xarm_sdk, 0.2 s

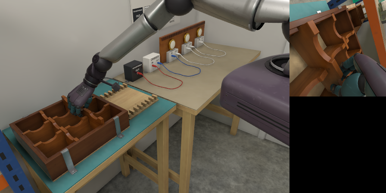R 603 426 72, 42 10 -90, -42 91 -9, 8, tips 15 33 124, 21 57 126, 5 55 126, -12 53 122, -28 52 109. Camera -140 521 549, 76 -41 -51, -50 -86 -6
arm.set_servo_cartesian([603.2, 425.8, 72.1, -174.4, 24.9, -153.0])
arm.set_gripper_position(69)
arm.move_thumb(15.1, 33.2, 124.3)
arm.move_index(21.1, 56.8, 125.6)
arm.move_middle(4.5, 55.3, 125.6)
arm.move_ring(-12.4, 52.7, 121.9)
arm.move_little(-27.6, 52.0, 109.0)

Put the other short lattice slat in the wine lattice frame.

arm.set_servo_cartesian([603.5, 426.5, 68.0, -174.2, 25.3, -153.4])
arm.set_gripper_position(0)
arm.move_thumb(14.3, 43.9, 121.3)
arm.move_index(20.9, 51.0, 123.4)
arm.move_middle(4.6, 53.1, 124.7)
arm.move_ring(-12.1, 50.6, 121.0)
arm.move_little(-27.7, 51.9, 109.0)
